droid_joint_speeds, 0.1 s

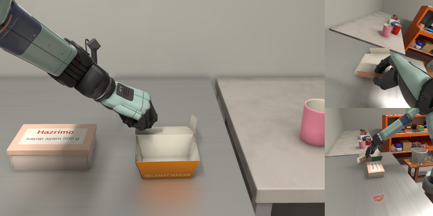R joints 86 29 23 98 109 -41 -52, 167 -601 65, 23 -31 -92, -74 -67 4, 14, tips 16 32 124, 23 60 125, 7 61 125, -10 41 66, -22 39 60. Camera -427 -75 497, 62 -64 -44, -72 -70 0

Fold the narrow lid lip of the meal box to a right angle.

[0.00, 0.00, 0.00, 0.00, 0.00, 0.00, 0.00, 0.93, -0.004, 0.017, 0.000, 0.000, -0.017, 0.000, 0.001, -0.013, 0.000, 0.000, 0.000, 0.000, 0.000, 0.000, 0.000]
